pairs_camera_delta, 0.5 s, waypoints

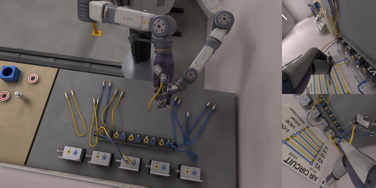R 69 1 712, 9 94 -33, -5 34 94, 96, tips 15 -35 107, 21 129 108, 4 129 109, -12 130 105, -30 123 86. L 101 84 1052, -21 97 -12, 97 20 -12, 0, tips 36 -64 102, 22 -43 64, 6 -41 64, -10 -38 58, -21 -38 54. Base. Camera 1184, -1 -38 -92

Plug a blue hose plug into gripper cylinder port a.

R: position x=+2 y=+10 z=+25 rotation rx=+1.6 ry=+8.2 rz=-3.6 thumb thumb_x=+0 thumb_y=+0 thumb_z=+0 index index_x=+0 index_y=+0 index_z=+0 middle middle_x=+0 middle_y=+0 middle_z=+0 ring ring_x=+0 ring_y=+0 ring_z=+0 little little_x=+0 little_y=+1 little_z=-2 | L: position x=+0 y=+0 z=+1 rotation rx=-1.2 ry=-0.4 rz=+0.4 thumb thumb_x=-2 thumb_y=+2 thumb_z=+2 index index_x=+1 index_y=-1 index_z=+0 middle middle_x=+0 middle_y=+0 middle_z=+0 ring ring_x=+0 ring_y=+0 ring_z=+0 little little_x=+0 little_y=+0 little_z=+1
